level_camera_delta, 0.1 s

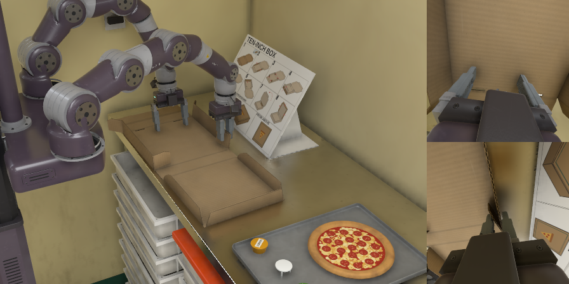R 34 857 1556, 0 100 -1, 88 1 47, 21. L -150 881 1679, 8 98 -16, -91 0 -42, 94. Base. Camera 1788, 0 49 87, 100 0 0

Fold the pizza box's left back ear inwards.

R500500501500500500490 L498510496499500500501 B500500500
